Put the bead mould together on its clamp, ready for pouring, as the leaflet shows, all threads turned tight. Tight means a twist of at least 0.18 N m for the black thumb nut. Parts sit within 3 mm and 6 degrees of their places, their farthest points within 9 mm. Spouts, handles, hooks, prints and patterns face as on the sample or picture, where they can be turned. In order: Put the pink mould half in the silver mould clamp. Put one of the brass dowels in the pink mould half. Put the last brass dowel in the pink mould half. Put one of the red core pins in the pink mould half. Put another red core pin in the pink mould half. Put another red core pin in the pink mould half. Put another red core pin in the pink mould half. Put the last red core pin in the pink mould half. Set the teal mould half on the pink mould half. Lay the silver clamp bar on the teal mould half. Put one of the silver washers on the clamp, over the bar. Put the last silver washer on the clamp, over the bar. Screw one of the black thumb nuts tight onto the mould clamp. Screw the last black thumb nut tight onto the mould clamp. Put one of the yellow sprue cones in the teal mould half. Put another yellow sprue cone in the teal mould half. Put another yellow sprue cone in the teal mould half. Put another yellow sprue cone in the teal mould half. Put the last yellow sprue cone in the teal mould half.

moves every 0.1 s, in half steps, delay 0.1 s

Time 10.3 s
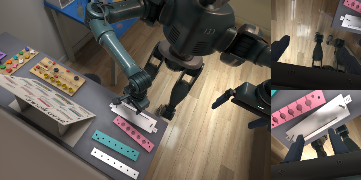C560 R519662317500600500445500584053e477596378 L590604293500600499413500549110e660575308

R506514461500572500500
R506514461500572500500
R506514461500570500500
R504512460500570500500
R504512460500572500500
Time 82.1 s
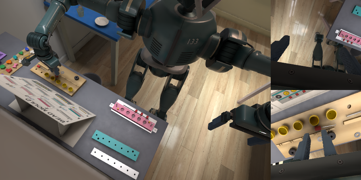C560 R417679370499600500419499559025e437611441 L584605278500600500406500534110e650575305

R493534503
R497532501
R500522500500502500500
R500510500
hold
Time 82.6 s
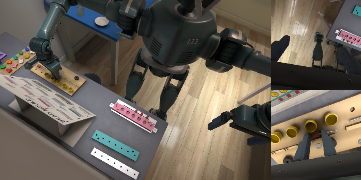C560 R416686370500600500419500559025e436611440 L584605278500600499406500534110e650575305

hold
R500500500500500500485
hold
hold
hold
hold
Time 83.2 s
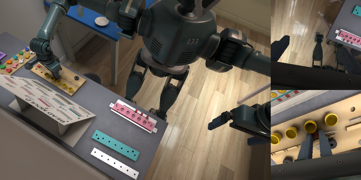C560 R416686370500600500420499559014e436611440 L584605278500600499406500534110e650575305

hold
R500484500
R503464499500498500500
R509436497500494500500
R523424491500490500500
R555442478500476500500e499504497
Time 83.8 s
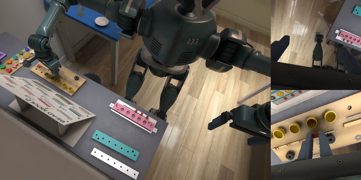C560 R417677370499600500418499557014e437611442 L584605278500600499406500534110e650575305

R584472466501460498500e493504486
R598490458501452498500
R601498458500452500500
R601502458500452500500
R601502458500452500500
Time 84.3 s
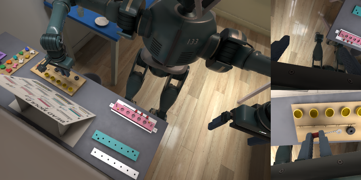C560 R439671361499600500403499524014e433610434 L584605278500600499406500534110e650575305

R604500457501450498500
R604500457501450498500
R604500457501452498500
R601500458498452499500e487478394
R604500457498452499500e492474383
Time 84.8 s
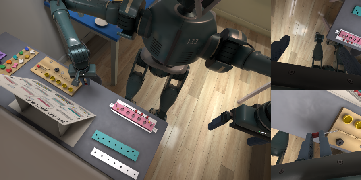C560 R466671350499600501402499480014e428606411 L584605278500600499406500534110e650574305

R604500457498452499500e502476375 Le499506497
R602502459501452498500
R602500459501452498500
R604498457498452499500
R602500459498452499500
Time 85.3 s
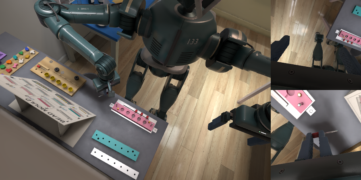C560 R492671340499600500420499440014e432602377 L584605278500600500406500534110e649575305

R602500459500452500500e561490380
R599506461501452498500e568492391
R580528468499462497500e560514417
R555552478498474499500e547532442
R526554488498488499500
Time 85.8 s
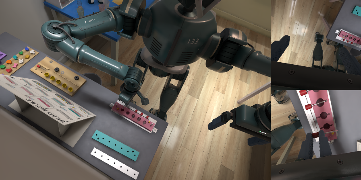C560 R516675331499600500449500414014e448603352 L584605278500600499406500534110e649575305

R508542495500496500500
R500524500
hold
hold
hold
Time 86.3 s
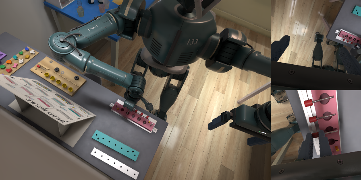C560 R518682330499600500452500412014e449607350 L584605278500600499406500534110e649575305

R498508499
R498516499498500499500
R500518500
R500514500
hold
hold
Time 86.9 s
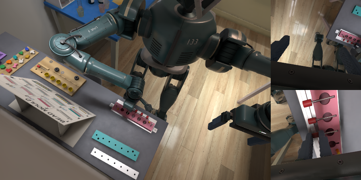C560 R518686329499600499452499412014e449609350 L584605278500600499406500534110e649575305

hold
R500502500500500500510
R500502500500500500509
hold
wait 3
R500484500
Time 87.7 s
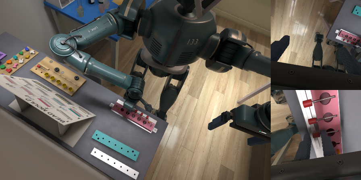C560 R518686330499600499452499412023e449609350 L584605278500600499406500534110e649575305

R497464501500502500500
R487440506500514500500
R474432512500528500503
R457452520500546500500
R441482526502560501500e454484561
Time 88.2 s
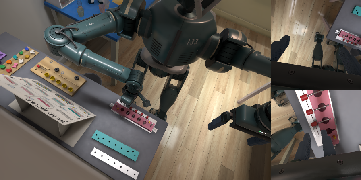C560 R513673332499600499436499423026e444602357 L584605278500600500406500534110e649575305

R431498529502568501500
R429500528500570500500
R432502528500570500500
R432502528500570500500
R431502529502568501500
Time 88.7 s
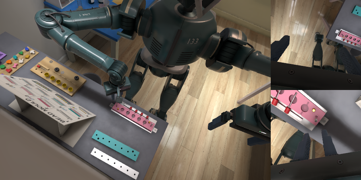C560 R495673339499600499403499475026e432603377 L584605278500600500406500534110e650575305

R433500531502568501500
R434500529500568500500
R432500528500570500500
R431500529500570500500
R431500529502568501500
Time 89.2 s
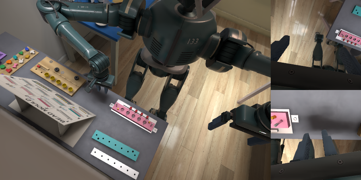C560 R478673346500600500407500537026e427606401 L584605278500600500406500534110e650575305

R432500528502568501500
R432500528500570500500
R433500531500570500500
R433500531500568500500
R432500528500568500500
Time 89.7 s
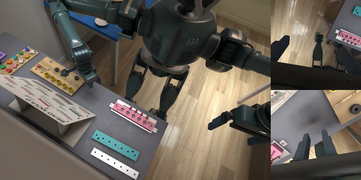C560 R460673354500600500447500585026e429608422 L584605278500600500406500534110e650575305

R432500528500568500500
R434500529500568500500
R434500529502568501500e519510548
R433500531502570501500e521514542
R432500528500570500500
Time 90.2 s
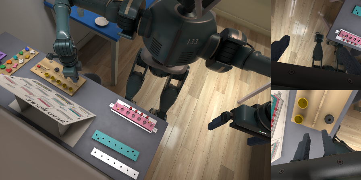C560 R443673361500600500507500600026e434610436 L584605278500600500406500534110e649575305

R432500528500568500500
R434500529500568500500
R434500529502568501500
R431500529501570503500e511506519
R432500528499570502500e511512516
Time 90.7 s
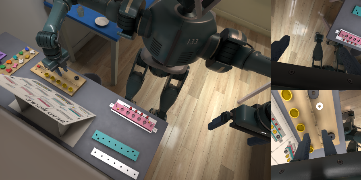C560 R425673368500600500564500577026e437611442 L584605278500600499406500534110e649575305

R434500529500568500500
R434500529500568500500
R434500529502568501500
R434498529500570500500
R434500529500570500500
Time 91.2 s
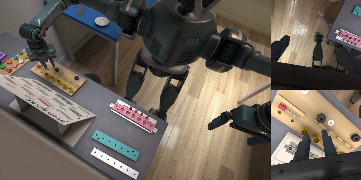C560 R407673376500600500597500524026e438612444 L584605278500600499406500534110e650575305

R434500529500570500500
R434500529502568501500e495506490
R436504525502564501500
R443510523500558500500
R463522517500538500500
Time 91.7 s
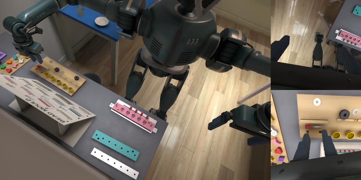C560 R391674383500600500594500465026e437612442 L584605278500600500406500534110e650575305

R482528510499518502500
R494520501501506503500
R498508499
hold
hold
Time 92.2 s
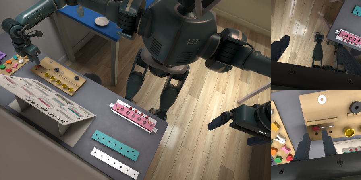C560 R388678384499600501590501457026e436611441 L584605278500600499406500534110e649575305

R500510500498500499500
R500520500498502499500
R498530499500504500500
R498534499500504500500
R498530499
R501522498
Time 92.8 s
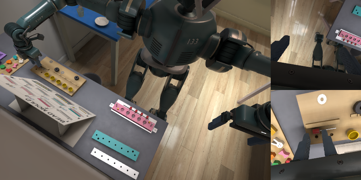C560 R388684384500600500589500455026e436611439 L584605278500600499406500534110e649575305

R501512498
hold
hold
R500498500500500500484
hold
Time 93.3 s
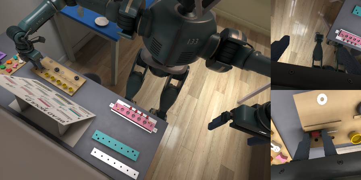C560 R388686383500600500589500455026e435611439 L584605278500600499406500534110e649575305

hold
hold
hold
hold
R500482500
R502460501
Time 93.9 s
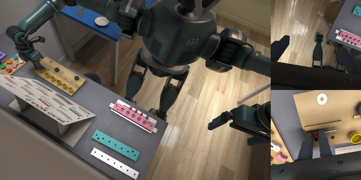C560 R388686383500600500589500455014e436611439 L584605278500600499406500534110e649575305

R509434497500490500500
R522422492501478498500
R539442484501458498500e509510513
R556476476500438500500
R563496472500428500500
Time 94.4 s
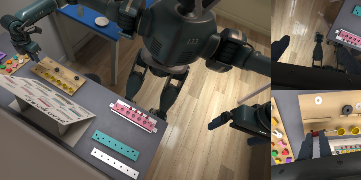C560 R394671381500600500597500476014e438612443 L584605278500600499406500534110e649575305

R565500473500428500500
R566500471500428500500
R567502474500428500500
R565502473500428500500
R565500473501428498500e498502496
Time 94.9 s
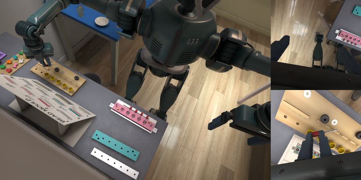C560 R411671374499600500592500540014e438611444 L584605278500600500406500534110e649575305

R565500473501428498500e495504492
R565500473498428499500e495500490
R565500473498428499500e493496488
R563500472500428500500e490496482
R565500473500428500500e488496478
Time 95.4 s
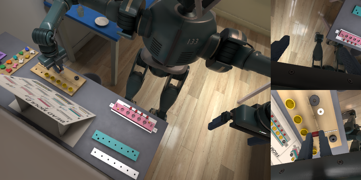C560 R428671367500600500548500588014e437611441 L584605278500600499406500534110e649575305

R565500473500428500500e487494475
R565502473500430500500e485494471
R563500472500430500500
R565500473501428498500
R565500473501428498500
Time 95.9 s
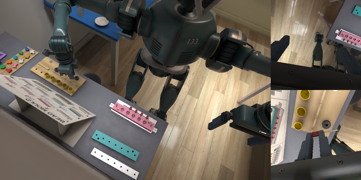C560 R445671360500600501485499599014e433609433 L584605278500600499406500534110e649575305

R565500473500428500500
R565500473500428500500
R565500473498428499500
R565500473498430499500
R565500473500430500500e489486429
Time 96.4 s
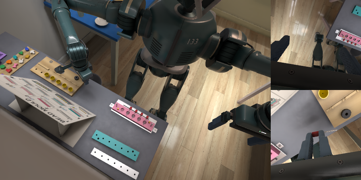C560 R462671354500600500428499569014e429607418 L584605278500600499406500534110e649575305

R566500471500428500500e491482421 Le502496501
R566500471500428500500
R565500473500428500500
R567500474501428498500
R565500473501430498500
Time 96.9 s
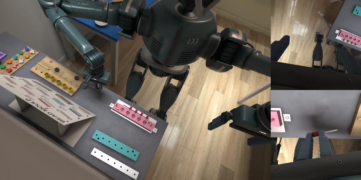C560 R479671347499600500401499510014e428604397 L584605278500600499406500534110e650575305

R565500473500430500500e517486411
R565500473498428499500e521484416
R567498474498428499500
R566498471498428499500
R566500471500428500500
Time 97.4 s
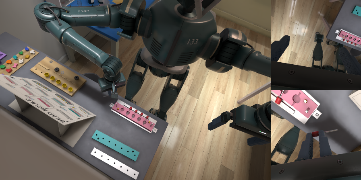C560 R496671340499600500415499448014e434601374 L584605278500600499406500534110e649575305

R565506473500430500500
R556526479500440500500
R541548484498454499500
R523554491498474499500e519524470
R508544495
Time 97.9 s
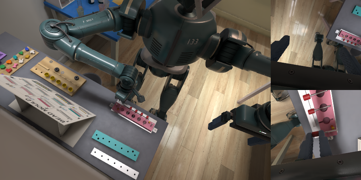C560 R510678334499600499453499412014e442605358 L584605278500600499406500534110e649575305

R500524500500500500500
hold
hold
R500500500
R500502500
R500508500
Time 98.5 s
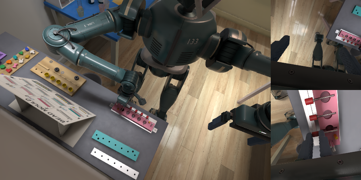C560 R511682334499600499454499411014e443607358 L584605278500600499406500534110e650575305

R500516500
R500518500
R498514499
hold
R500502500
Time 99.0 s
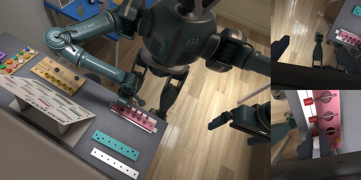C560 R510685334499600499454499411014e443609358 L584605278500600499406500534110e650575305

hold
hold
R500502500500500500510
R500502500500500500509
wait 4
R500482500
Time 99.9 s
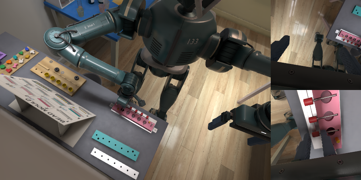C560 R511685334499600499454499411023e443609358 L584605278500600499406500534110e650575305

R501462498
R500434496
R497418486
R490430453
R485458419501498498530e513474487
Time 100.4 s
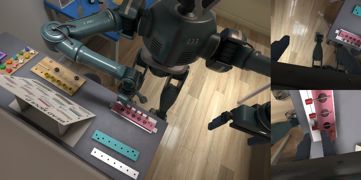C560 R510671332499600499454498411023e442601359 L584605278500600499406500534110e650575305

R482482398501496498500
R481496393
R479500392498496499500
R479500392
R479502392
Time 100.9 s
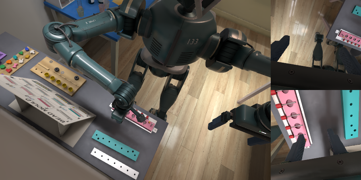C560 R505668305500600499456499410053e449601351 L584605278500600499406500534110e650575305

R480508394500498500500
R484532414
R487556439
R492558469497498501500
R498546489
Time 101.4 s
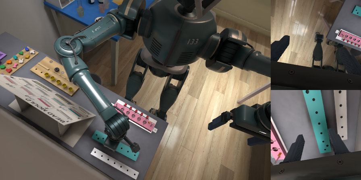C560 R501675283500600500457500410053e458607343 L584605278500600499406500534110e650575305

R500526500
hold
hold
hold
R500512500
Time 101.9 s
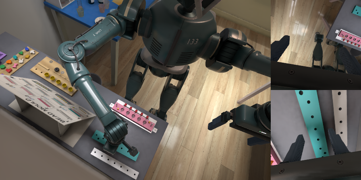C560 R501680283500600499458499409053e458609343 L584605278500600499406500534110e649575305

R500526500
R499540502502500501500e509510494
R500544500e508516495
R500540500e508518495
R500530500
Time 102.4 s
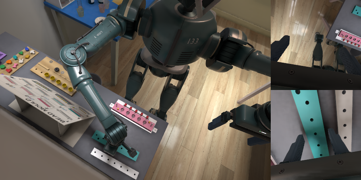C560 R501689283499600500458500409053e459613342 L584605278500600500406500534110e650575305

R500512500
R501508503
hold
R500500500500500500480
hold
